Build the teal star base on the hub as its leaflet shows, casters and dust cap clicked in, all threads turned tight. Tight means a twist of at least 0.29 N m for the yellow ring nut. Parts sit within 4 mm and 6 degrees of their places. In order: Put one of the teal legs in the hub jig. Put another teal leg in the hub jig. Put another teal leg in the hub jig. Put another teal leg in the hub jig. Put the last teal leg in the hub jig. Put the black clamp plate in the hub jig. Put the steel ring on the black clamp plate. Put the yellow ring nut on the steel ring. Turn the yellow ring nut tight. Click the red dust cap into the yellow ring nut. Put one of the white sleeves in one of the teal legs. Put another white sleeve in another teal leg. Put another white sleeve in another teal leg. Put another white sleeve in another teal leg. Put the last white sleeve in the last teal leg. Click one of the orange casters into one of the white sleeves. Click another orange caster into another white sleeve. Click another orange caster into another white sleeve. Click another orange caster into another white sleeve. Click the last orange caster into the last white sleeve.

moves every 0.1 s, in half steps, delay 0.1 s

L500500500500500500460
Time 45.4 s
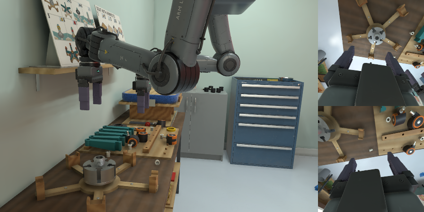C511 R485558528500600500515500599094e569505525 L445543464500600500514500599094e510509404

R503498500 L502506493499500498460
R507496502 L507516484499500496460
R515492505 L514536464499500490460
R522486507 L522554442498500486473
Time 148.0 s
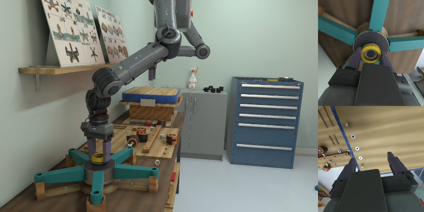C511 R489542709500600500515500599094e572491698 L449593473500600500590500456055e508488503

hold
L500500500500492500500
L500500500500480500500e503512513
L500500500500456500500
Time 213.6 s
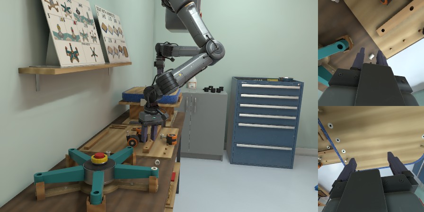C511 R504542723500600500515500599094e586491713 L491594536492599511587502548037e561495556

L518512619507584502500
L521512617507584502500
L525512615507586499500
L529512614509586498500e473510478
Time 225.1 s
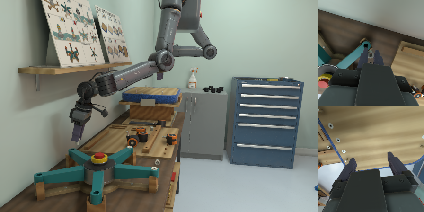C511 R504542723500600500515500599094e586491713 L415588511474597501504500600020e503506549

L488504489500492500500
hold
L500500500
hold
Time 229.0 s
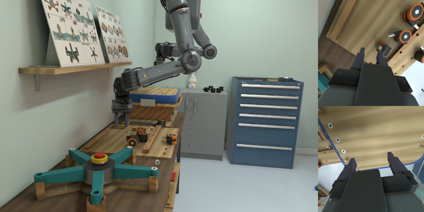C511 R504542723500600500515500599094e586491713 L458587567494597525597500524037e536507558

L564514606500570500500e513496500
L561514605500572500500e503500497
L559516605502572499500e490502498
L556518605502570499500e476506500
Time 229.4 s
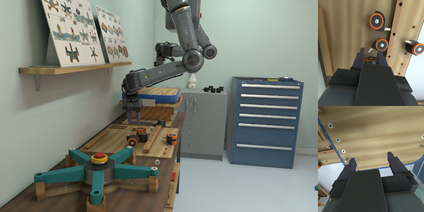C511 R504542723500600500515500599094e586491713 L472589591508597524595500470037e539506558

L553522608500570500500e463510503
L550524607500572500500e451514510
L545526608502572499500e439518524
L543530605502570499500e429518537
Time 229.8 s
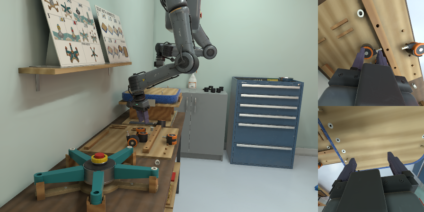C511 R504542723500600500515500599094e586491713 L483594615520597516565499424037e531508558

L535530596500564500500e428514546
L528528582500554500500e435510550
L518524555502538499500
L512518532503520500500
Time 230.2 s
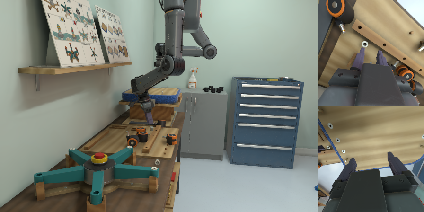C511 R504542723500600500515500599094e586491713 L490601636525597505521499402037e516511568

L506510513501508502500
L501502504500502500500
L498500501
hold
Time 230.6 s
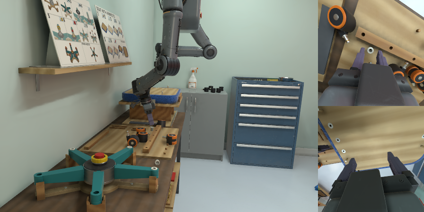C511 R504542723500600500515500599094e586491713 L492603640526597503511500401037e511511571

L502502499
L504512502
L507522502
L507526502
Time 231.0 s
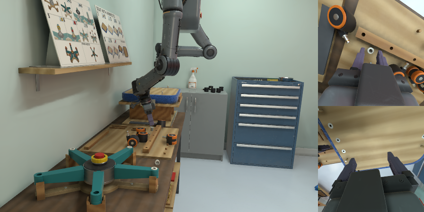C511 R504542723500600500515500599094e586491713 L492605641526597503512500401037e511511571

L508526501
L504516502
hold
hold
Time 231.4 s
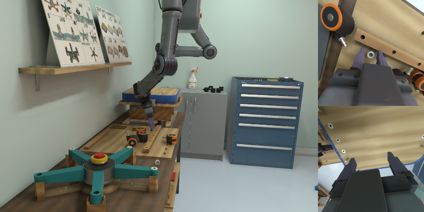C511 R504542723500600500515500599094e586491713 L494609641526597503512500401037e509511572

L500502500500500500462
hold
hold
hold
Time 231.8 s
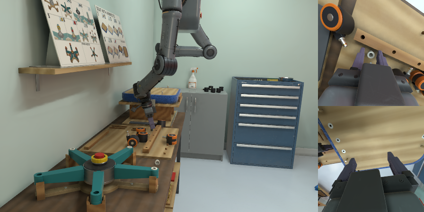C511 R504542723500600500515500599094e586491713 L494609641526596502511499401037e509511572

hold
hold
hold
hold
L500486500
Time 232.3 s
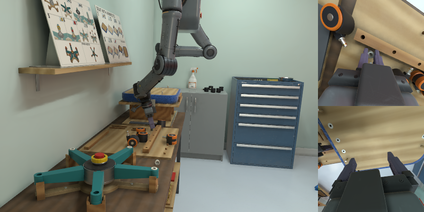C511 R504542723500600500515500599094e586491713 L494609641526597503512499401019e509511572

L500470500
L501448502
L501432502
L500440500
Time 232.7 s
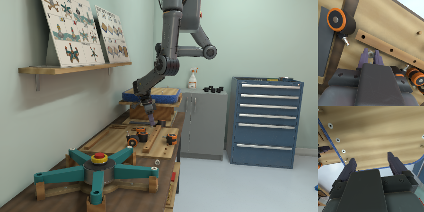C511 R504542723500600500515500599094e586491713 L494603641526597503512500401019e512511571

L500460500
L500482500
L500494500500500500500
hold
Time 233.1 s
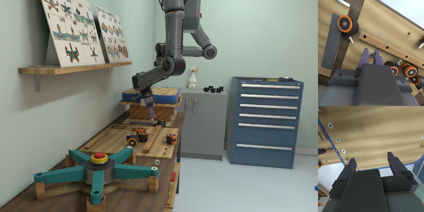C511 R504542723500600500515500599094e586491713 L493593641526597503512500401019e518511573

hold
B500501500
B499506500
B497516500
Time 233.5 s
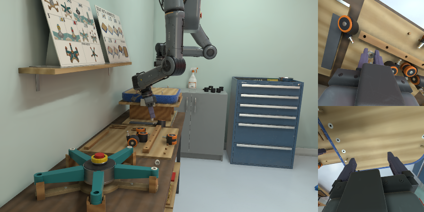C511 R504542723500600500515500599094e586491713 L494593641526597503512500401019e519511573

B496528500
B494539500
B492548501
B491554501
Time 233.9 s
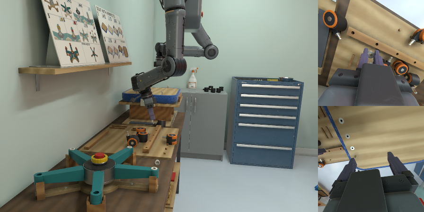C511 R504542709500600500515500599094e586491701 L493593627526597503512500401019e519511561

B490559500
B490562500
B490563501
B490561501
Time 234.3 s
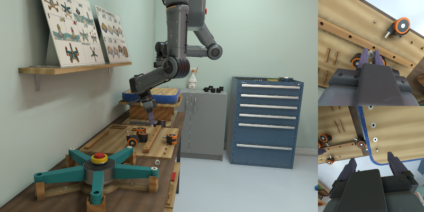C511 R504542682500600500515500599094e586491675 L494593599526597503512500401019e519511535

B490557500
B491552500
B493544501
B495535501
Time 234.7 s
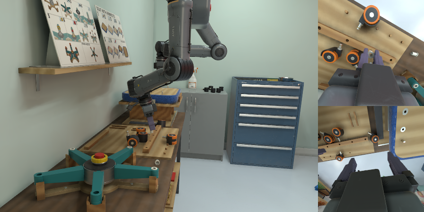C511 R505542656500600500514500599094e587491649 L495593574526597503512500401019e520511509

B496525500
B498513500
hold
hold
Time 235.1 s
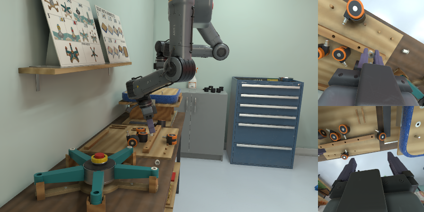C511 R505542646500600500514500599094e587491637 L495593564526597503512500401019e520511497

hold
hold
hold
hold
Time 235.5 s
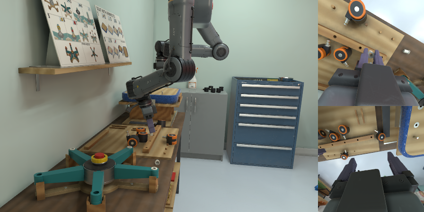C511 R504542647500600500514500599094e587491638 L495593565526597503512500401019e520511497

L500484500
L495470497500496500500
L480472486500486500500
L460480471500474500500
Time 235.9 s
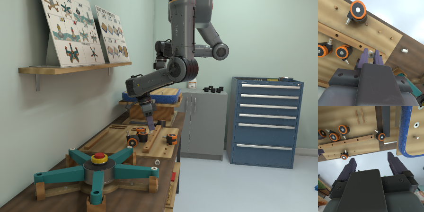C511 R504542647500600500514500599094e587491638 L494589565526597504515500401019e523511499

L436484452500456500500e537496516
L418486436500440500500e541494523
L411490424499430498500e531496526
L406494418497426500500e511496525
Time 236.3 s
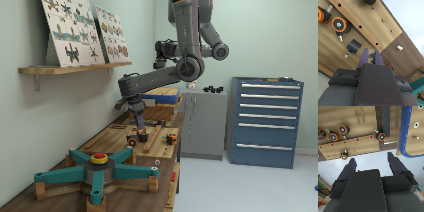C511 R504542647500600500514500599094e587491638 L479586552523596514550500414019e531510503

L403496414498424501500e495500522
L405496413498422501500e482502516
L406496412498422501500e472504511
L406496409498420501500
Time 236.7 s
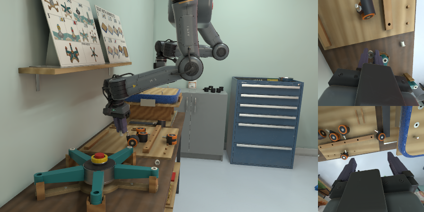C511 R504542647500600500514500599094e587491637 L459585533512596523590499456019e530510509

L408498405498420501500
L411498405498420501500
L413500401498418501500
L414500397498416501500
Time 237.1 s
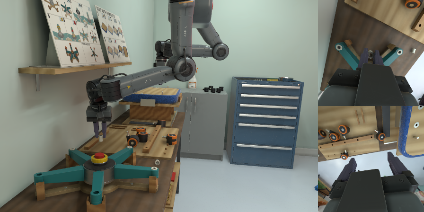C511 R504542647500600500514500599094e587491637 L440585512497597526599499516019e522511510

L419500393498414501500
L420500392498414501500
L423502389498414501500
L425502388498414501500
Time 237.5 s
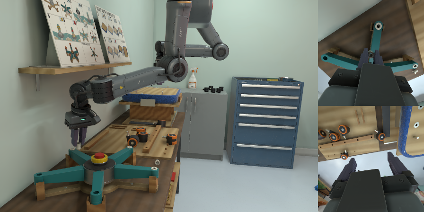C511 R504542647500600500514500599094e587491637 L423585488482597518568499573019e514511505

L432502387498414501500
L438504387498414501500
L447506395498422501500
L457508410497432500500
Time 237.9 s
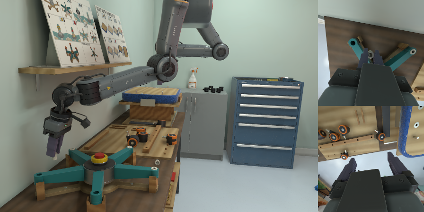C511 R504542647500600500514500599094e587491637 L409586463474597504510499600019e504511498

L472510437497452500500
L482508463497472500500
L491506484498488501500
hold
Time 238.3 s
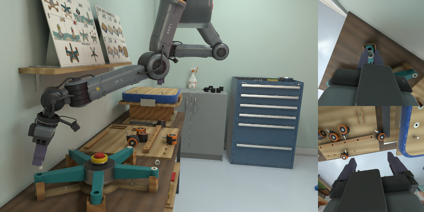C511 R504542647500600500514500599094e587491637 L404588450475597495478500598019e496509492

L500500500500500500500
hold
L500500500
L502510499
L502520499
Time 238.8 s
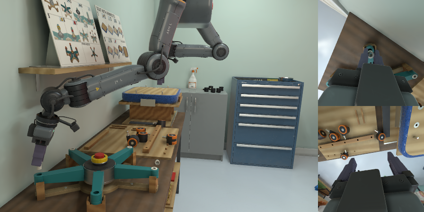C511 R504542647500600500514500599094e587491638 L404589450475597495478500598019e495509492

L500520500
L500516500
L502514499
L502512499
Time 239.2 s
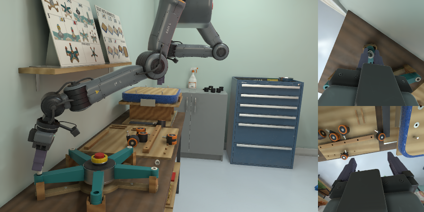C511 R504542647500600500514500599094e587491638 L404593450475597495478500598019e494508491

L500506500
hold
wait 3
L500500503
hold
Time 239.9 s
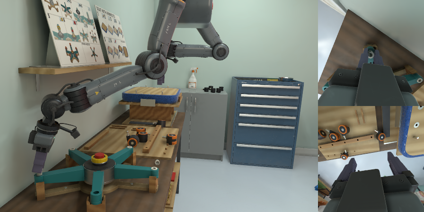C511 R504542647500600500514500599094e587491638 L404594450475597495478500598019e494508491

hold
hold
L503510500
L503518500500500500513
hold
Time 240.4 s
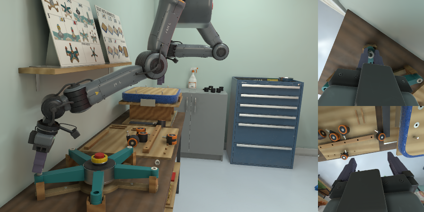C511 R504542647500600500514500599094e587491638 L404595450474596494478500598019e494508491

L501504502
L501502502
hold
hold
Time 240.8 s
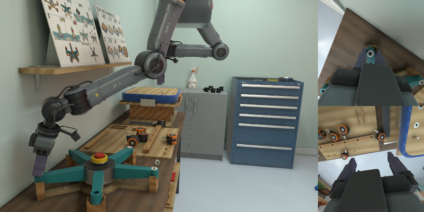C511 R504542647500600500514500599094e587491638 L404596450474597495478500598032e493508490

hold
hold
L503486500500500500504
L510468502499504498500
L524454506490518498500e544512515
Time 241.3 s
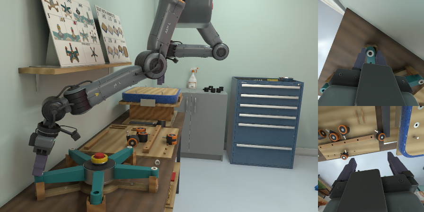C511 R504542647500600500514500599094e587491638 L404595450474597495478500598032e494508491

L539446512483534499500
L561444525476550500500
L578446536473564502500
L591460548477570507500
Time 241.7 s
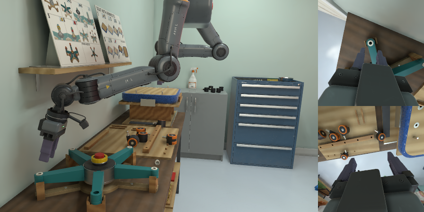C511 R504542647500600500514500599094e587491638 L413583453473596489502512599036e509511493

L596474557482570507500
L599486563488568508500
L600498564495564507500
L601510566501558504500
